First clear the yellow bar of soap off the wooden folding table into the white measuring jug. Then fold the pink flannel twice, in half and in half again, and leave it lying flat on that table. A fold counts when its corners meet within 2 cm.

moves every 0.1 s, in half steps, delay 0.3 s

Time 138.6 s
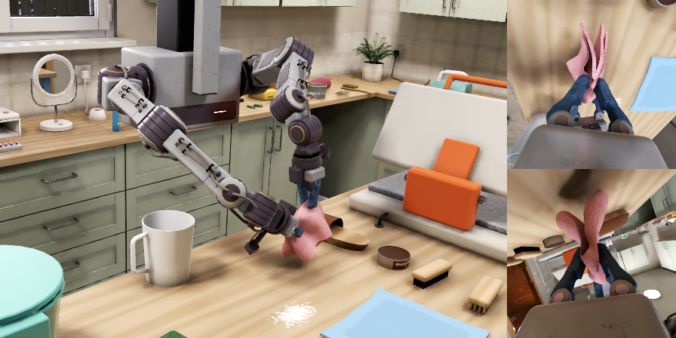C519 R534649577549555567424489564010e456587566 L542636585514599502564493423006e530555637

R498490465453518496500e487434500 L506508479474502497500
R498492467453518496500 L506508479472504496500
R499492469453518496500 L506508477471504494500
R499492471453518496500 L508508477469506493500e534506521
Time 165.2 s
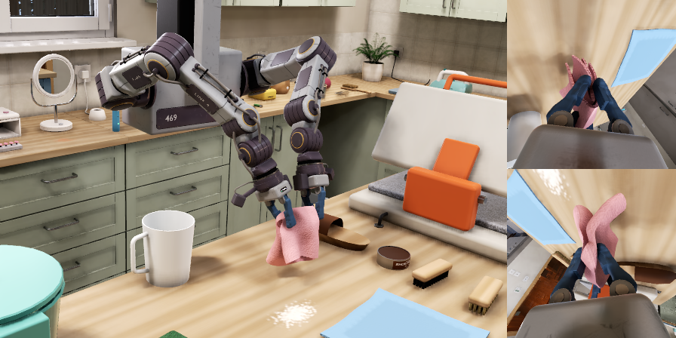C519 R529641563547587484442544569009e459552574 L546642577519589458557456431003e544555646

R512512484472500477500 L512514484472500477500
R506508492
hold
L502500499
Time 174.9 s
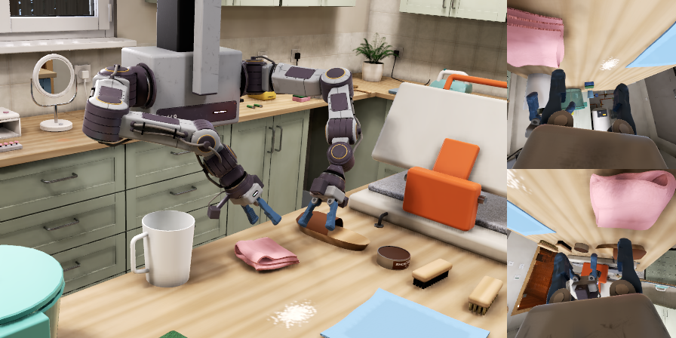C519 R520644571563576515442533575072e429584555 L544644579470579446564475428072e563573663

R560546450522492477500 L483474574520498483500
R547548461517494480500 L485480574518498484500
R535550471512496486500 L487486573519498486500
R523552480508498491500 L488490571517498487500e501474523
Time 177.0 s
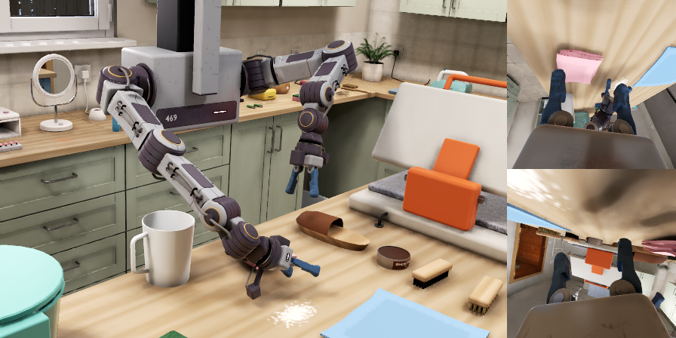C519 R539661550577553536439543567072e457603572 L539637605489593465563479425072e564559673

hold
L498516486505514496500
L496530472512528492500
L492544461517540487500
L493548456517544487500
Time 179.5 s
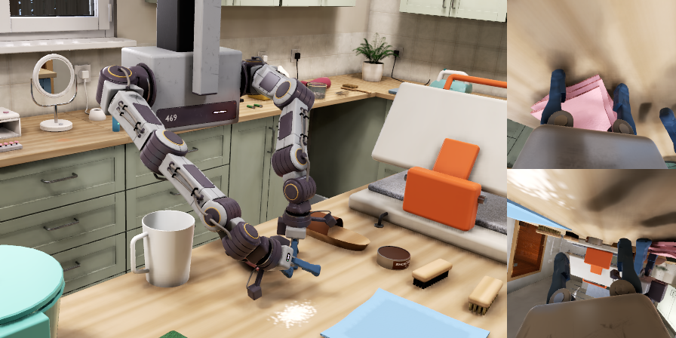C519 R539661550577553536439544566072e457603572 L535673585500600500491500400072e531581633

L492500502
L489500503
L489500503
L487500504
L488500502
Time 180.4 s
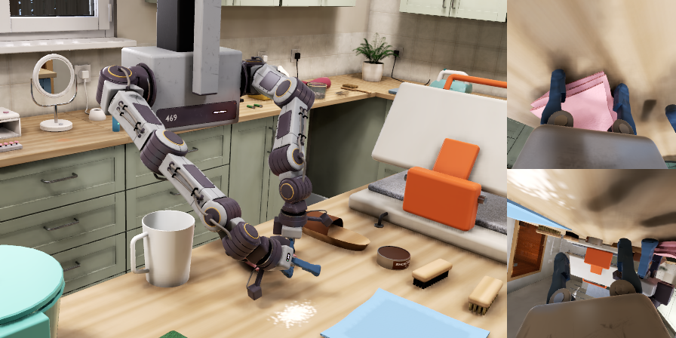C519 R539661550577553536439544566072e457603572 L532673585500600500491500400072e531580633

Le503504503
hold
hold
hold
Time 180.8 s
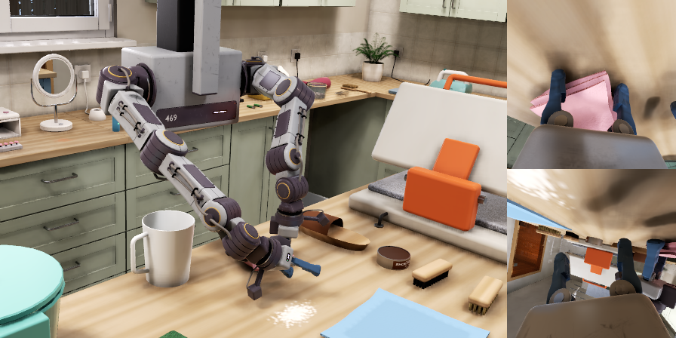C519 R539661550577553536439544566072e457603572 L530673586500600500491500400072e531580633

L506500498
L511500497
L517500495
L519500494
hold
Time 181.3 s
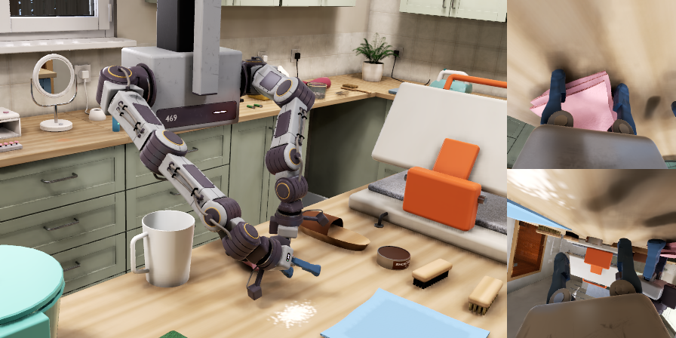C519 R539661550577553536439544566072e457603572 L531673586500600500491500400072e531580633

hold
L502500499
hold
hold
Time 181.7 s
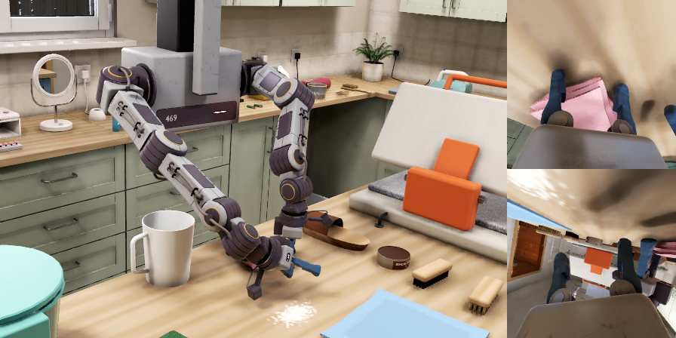C519 R539661550577553536439544566072e457603572 L533673585500600500491500400072e531581633

L500498500500500500480
L498496501500500500462
hold
hold
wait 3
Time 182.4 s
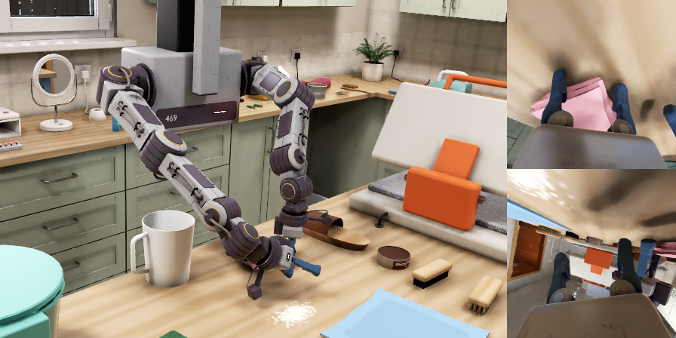C519 R539661550577553536439544566072e457603572 L533672585500600500491500400065e531581633

hold
hold
hold
hold
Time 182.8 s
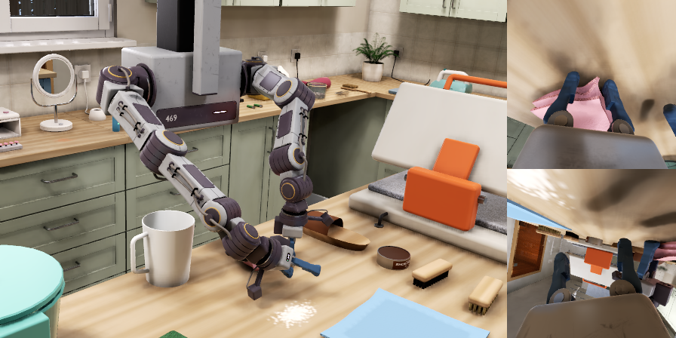C519 R539661550577553536439544566072e457603572 L533672585500600500491500400034e531581633

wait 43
L500498500500500500496
L500496500500500500490
L499494498500500500490
L498492499
L496488499
L496482501
L494476502
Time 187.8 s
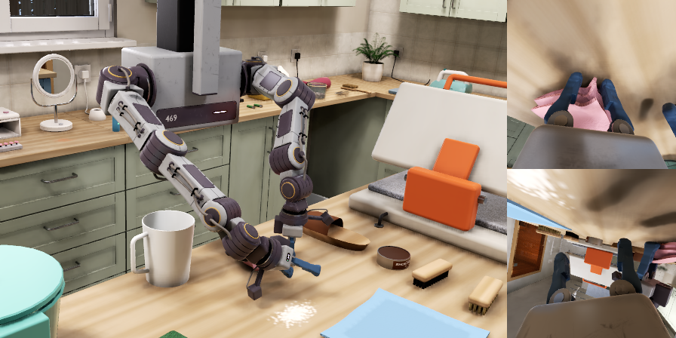C519 R539661550577553536439544566072e457603572 L533671585500600500491500400024e531580633

L495472504
L494470502
L494472502
L496480501
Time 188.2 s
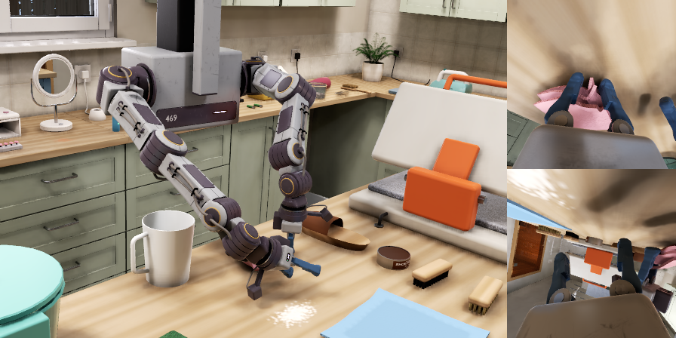C519 R539661550577553536439544566072e457603572 L532669585500600500491500400024e532578633

hold
hold
hold
hold
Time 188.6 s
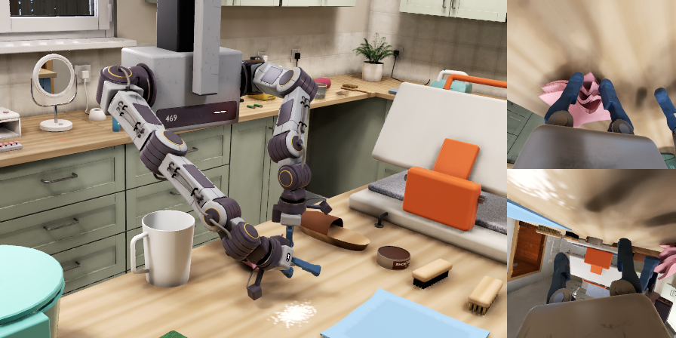C519 R539661550577553536439544566072e457603572 L531664585500600500491500400024e533574634

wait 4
L502498499498500486500
L502496499498500473500
L504496499497500463500
L504496501497500461500
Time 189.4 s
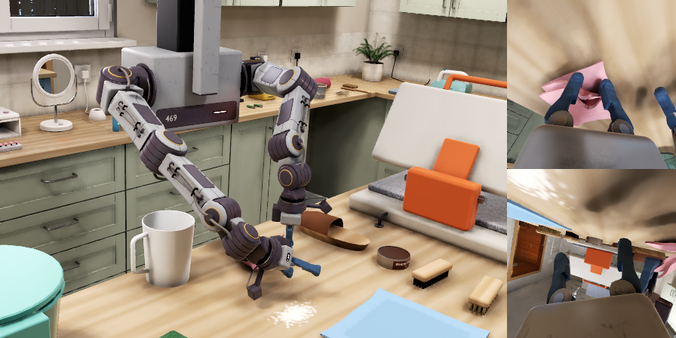C519 R539661550577553536439544566072e457603572 L531664585500600500491500400024e533574634

L504494501496500459500
L504494499496500459500e455510484
L502496499497500457500e457522484
L502496499497500457500e460538485
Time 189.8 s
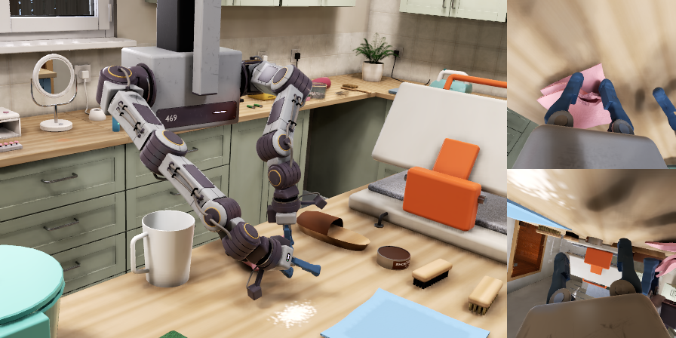C519 R539661550577553536439544566072e457603572 L532664585519598498491500400024e526572631

L501494498495500457500e469558488
L502494499497500461500e479572494
L503496503499500471500
hold
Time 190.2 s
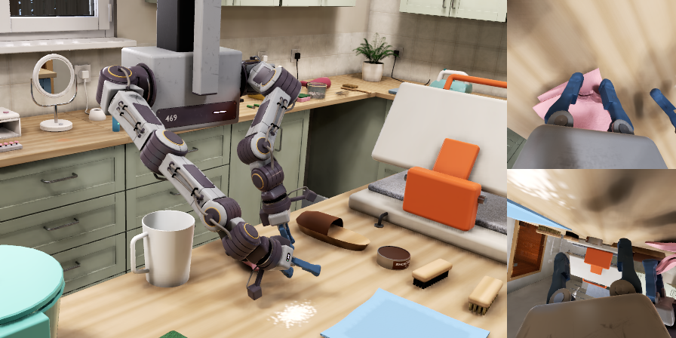C519 R539661550577553536439544566072e457603572 L532663585541591496491500400024e520577629

hold
hold
hold
L500500500500500500503
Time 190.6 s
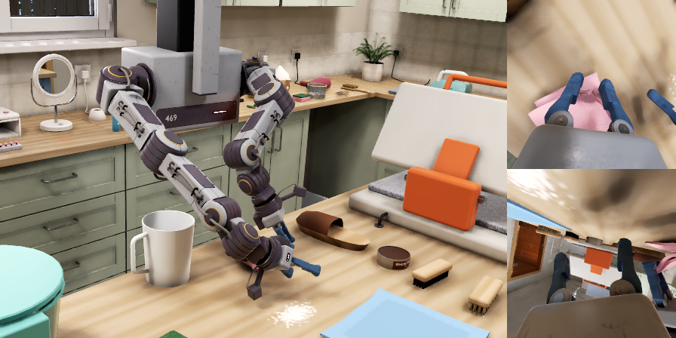C519 R539661550577553536439544566072e457603572 L533662585554584495491500400024e518584629

L500500500500500500489
L498502501
L498504501500500500473
L498506501e503510503
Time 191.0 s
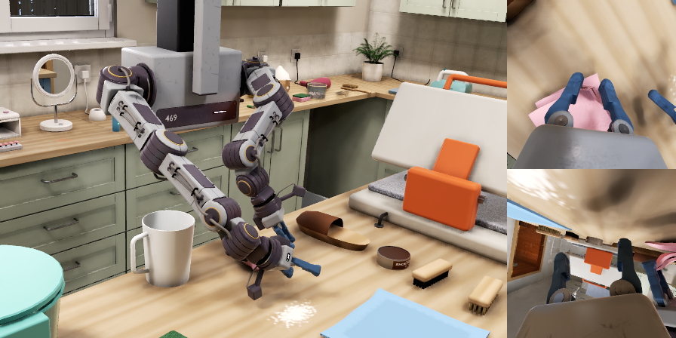C519 R539661550577553536439544566072e457603572 L533662585554584495491500400026e518584629

L498506501e502512501
L498504501e502512501
L498502501
hold
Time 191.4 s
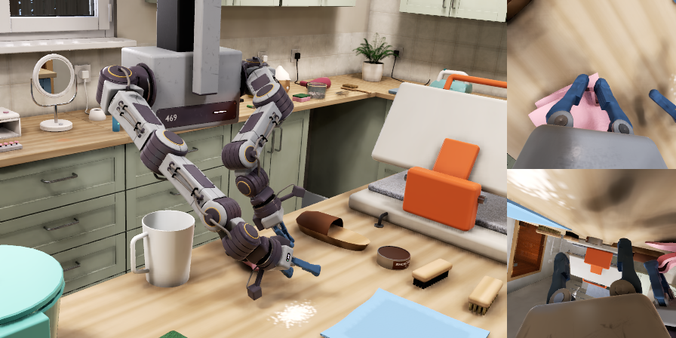C519 R539661550577553536439544566072e457603572 L532663585554584495491500400005e518584629

hold
hold
L497494503500500508500
L494486506501500516500
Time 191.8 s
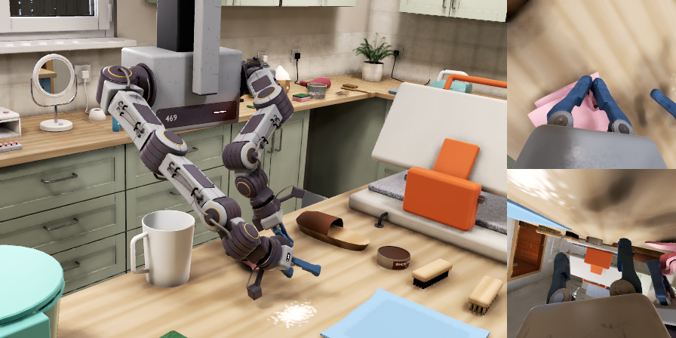C519 R539661550577553536439544566072e457603572 L532663585554584495491500400000e518586629

L492478509501500523500e542458506
L492474509502500527500e545452509
L491474511502500527500e540448513
L491474511502500529500e538452514
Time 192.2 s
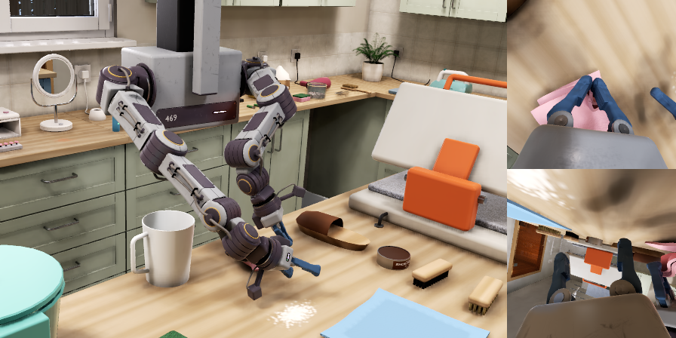C519 R539661550577553536439544566072e457603572 L531662586549587496491500400000e522583630

L491476511502500527500e534452515
L491476511504500526500e532458515
Le522470512
L497490505502500512500
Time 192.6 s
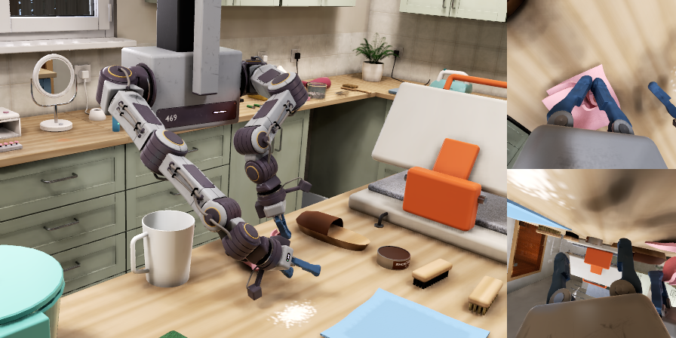C519 R539661550577553536439544566072e457603572 L530657588535593496491499400000e528575632

hold
hold
hold
hold
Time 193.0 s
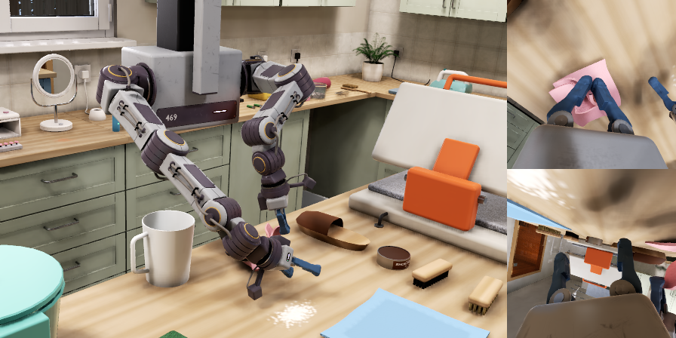C519 R539661550577553536439544566072e457603572 L529655589528596497491500400000e531571633

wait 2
R495484506
R488470514501500504500
R478464523505496509500
R471468530512490517496
R467480535516484526500
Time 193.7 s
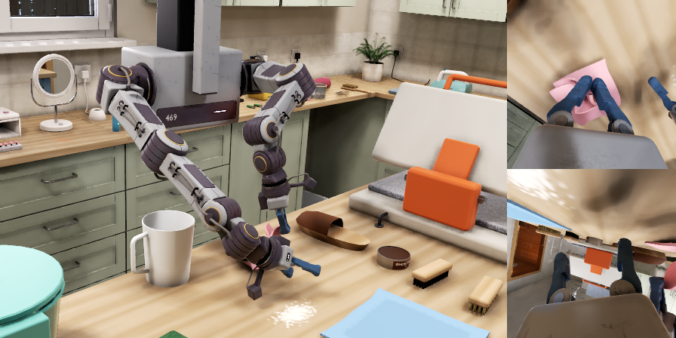C519 R539661550577553536439544566072e456603571 L529655589527596497491500400000e532571633

R464488538521480533493
R462492541524480539500
R461494543525478541497
R460494541527478542500
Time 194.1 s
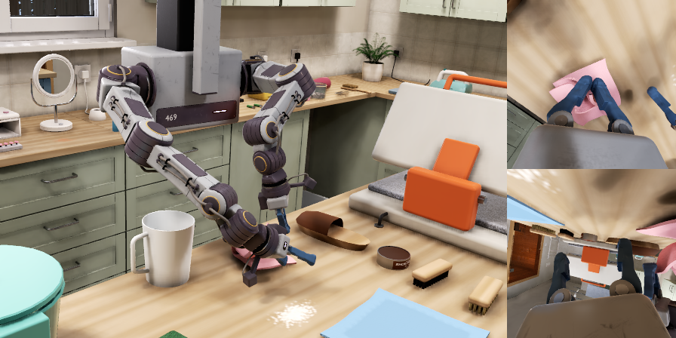C519 R535656554571557541434536566071e450596564 L529655589527596497491500400000e532571633

R460494541525478541500
R460494541525478541500
R460492541525478541495
R458492542525478542500
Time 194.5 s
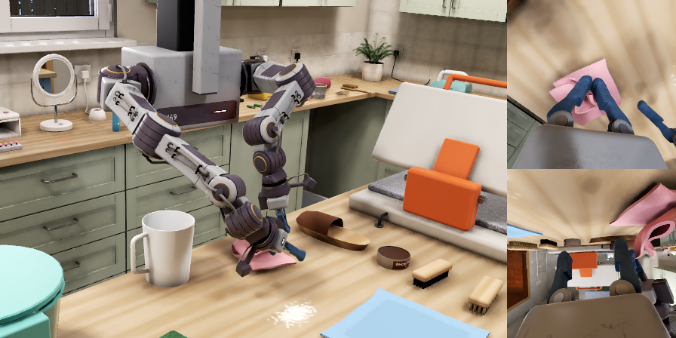C519 R529655560553563556421512560063e455592566 L529655589527596497491500400000e531571633

R458492542525478542497
R458492542525478541500
R462492541524478539500
R471494530519482528500
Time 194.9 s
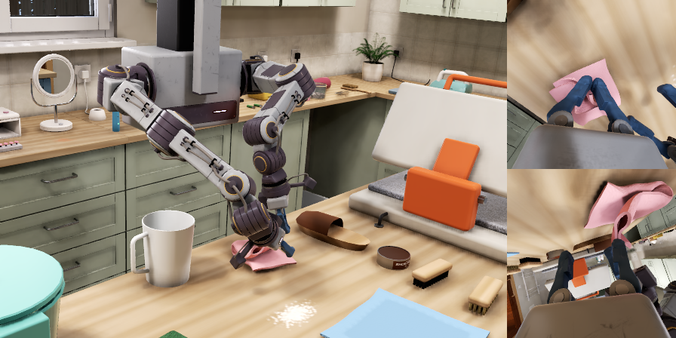C519 R522654567529564571415483550056e463593573 L529655589527596497491500400000e531571633

hold
hold
hold
R498500501501500502500
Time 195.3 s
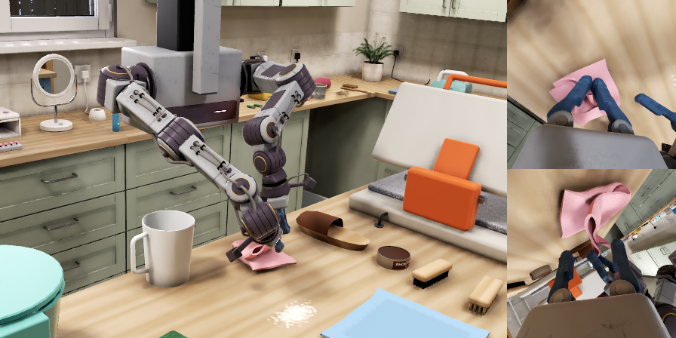C519 R517653573511559580415463538055e466598578 L529655589527596497491500400000e531571633

R500500500
hold
hold
hold
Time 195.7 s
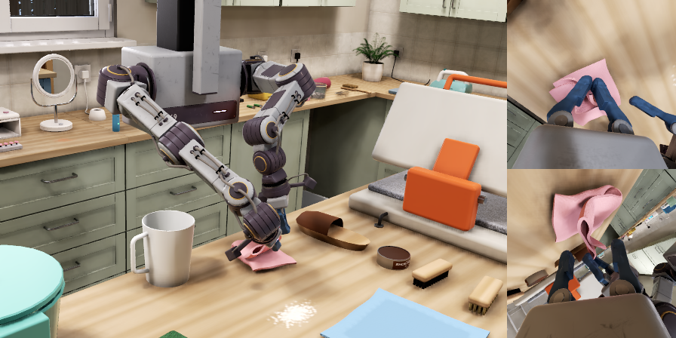C519 R516653574507557582416460536055e466601579 L529655589527596497491500400000e531571633

R503506510e499482490
R504514520500500500497e497474482
R506518527
R506520532500500500496
R507520531
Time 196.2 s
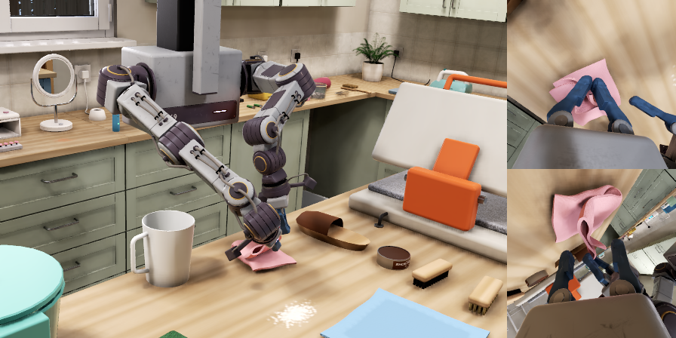C519 R516653574507557582416460536055e466600578 L529655589527596497491500400000e531571633

R506522532
R507522531
R507520529500500500479
R505514522
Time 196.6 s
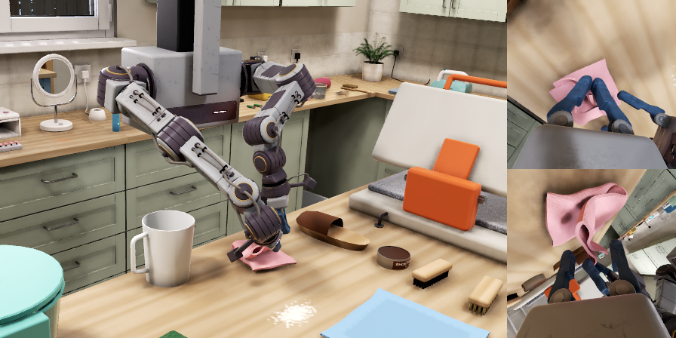C519 R517657579507557582416460536051e465597576 L529655589527596497491500400000e532571633

R501510510500500500465
R499504504
R500500500500500500470
R500500500
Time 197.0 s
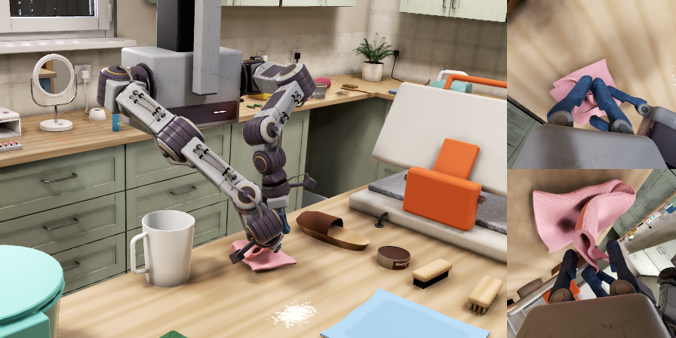C519 R518660584507557582416460536035e465597576 L529655589527596497491500400000e532571633

hold
hold
R500500500
hold
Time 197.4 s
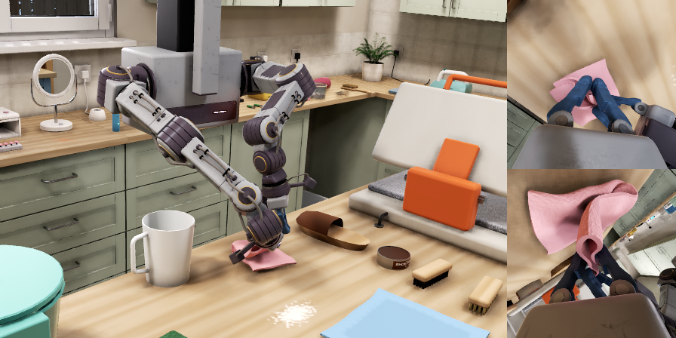C519 R518660584507557582416460536006e465597576 L529655589527596497491500400000e532571633

hold
L502500501500500500510
L503500503500500500520
L505500503
L507500502500498500525
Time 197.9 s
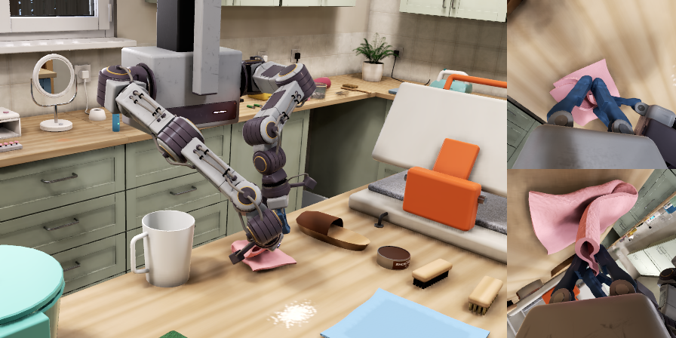C519 R518660584507557582416460536005e465597576 L529655589527596497491500400000e532571633

L511498503500496500500
L518496503499490502514
L528492504498480507500
R502496499498502501500 L537490503497468511506
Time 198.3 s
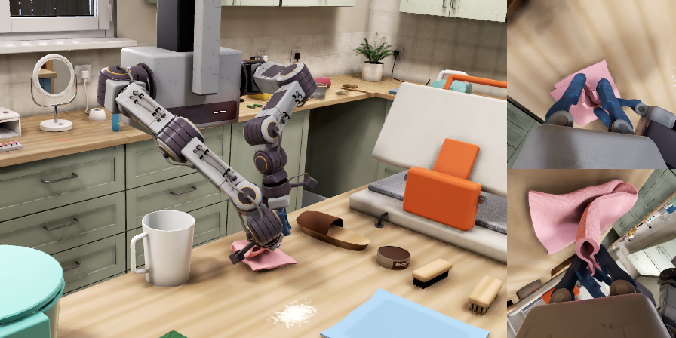C519 R518660584507557582416460536005e465597576 L530655589527596497491500400025e532571634

R500484500493510504500 L543488504496460514500
R496466501486520508500 L544488507496458514509
R492452500481526512500 L541490511496456516500
R490446501477528515500 L538492516496456516512
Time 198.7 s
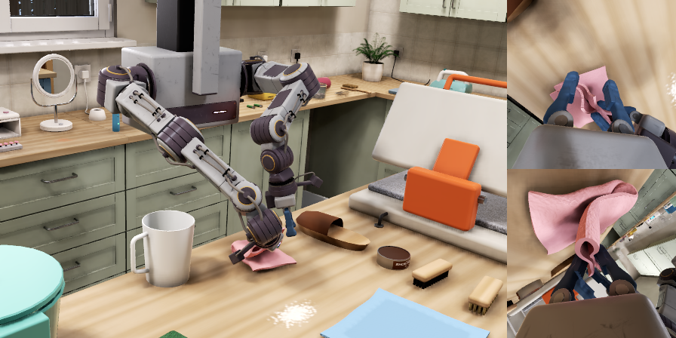C519 R518660584507557582416460536005e465597576 L534654590525597499500499400039e535571635

R490444501477526513500 L536496522495456516500
R492444502479524513500 L533498526495456516512
R494444500478520511500 L532500528495456516500
R498444499480518510500 L529500527496456516511
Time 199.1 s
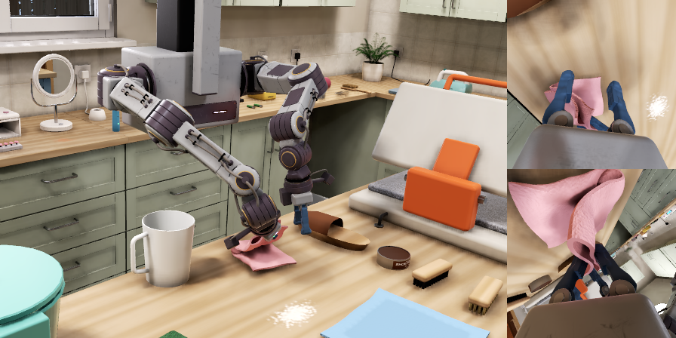C519 R517653584514566574425459552005e457581566 L541652592515599502527498404056e542571639

R499444496481512508500 L529500527496456516500
R500444494483508505500 L528500525496458514500
R503444495482504503500 L520500519497468509500
R504444493482502503500e494456506
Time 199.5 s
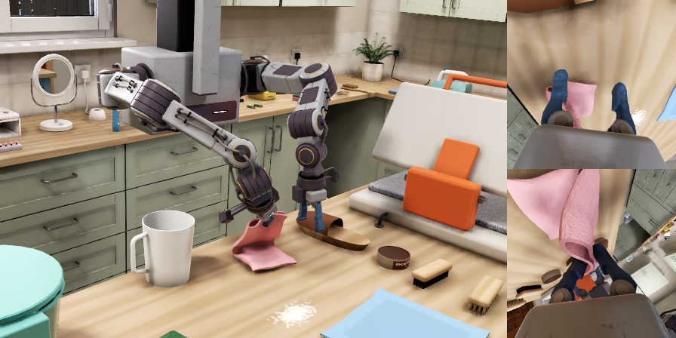C519 R516645584518574564433461563005e453573563 L545652595507600501548498412069e548571644

R504444493482502503500
R504444493482502503500
R505444494482502503500
R505448494484500503500
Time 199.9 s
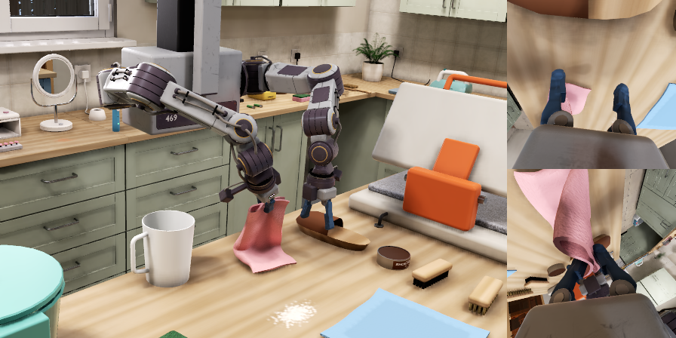C519 R516636583518581556437466569005e451565564 L549652599501600500564500423072e553572649

R503462495488500502500
hold
hold
R500498500
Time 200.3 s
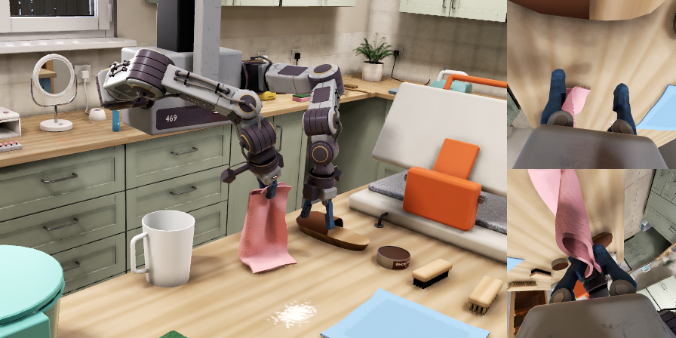C519 R517627582517586548438472573005e450557566 L549652599500600500565500424072e553572649

hold
hold
hold
hold
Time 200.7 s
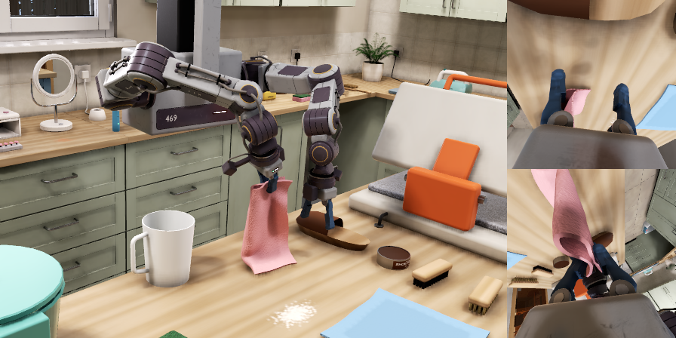C519 R517625582517588545438474574005e450555567 L549652599500600500564500424072e553572649

hold
R505490494497500497500
R509480489494500495500
R514470483492500494500
R514468483492500494500
R514468483491500492500
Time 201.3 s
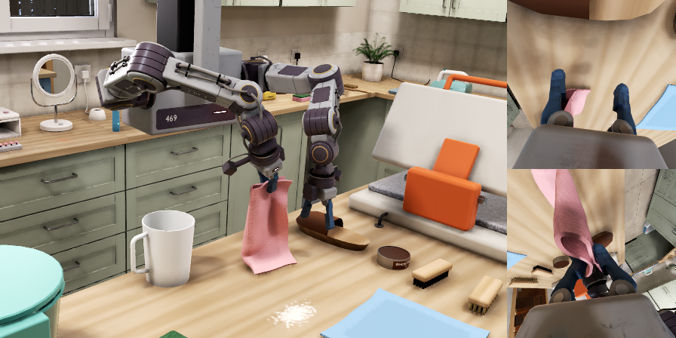C519 R517624581518588545438475574005e450554567 L549652599500600500564500424072e553572649

R514468483491500492500
R514470483491500492500
R514470485491500492500
R509478489
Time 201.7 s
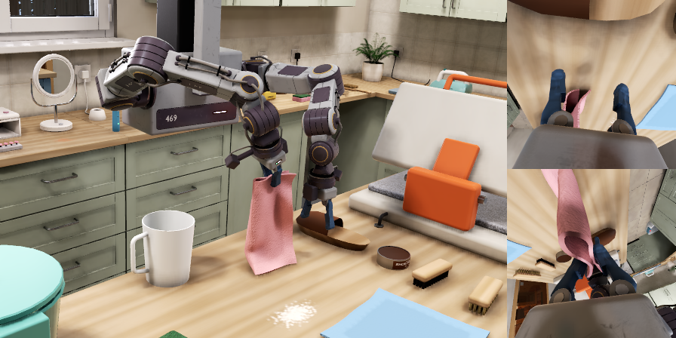C519 R519619579521589541437480575005e450551568 L549652599500600500564500424072e553572649

R506488494
hold
hold
hold
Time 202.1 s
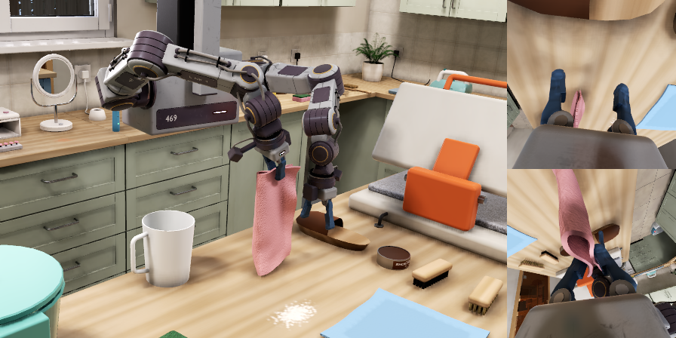C519 R521615577524590537436485576005e450549569 L549652599500600500564500424072e553572649

hold
hold
hold
hold
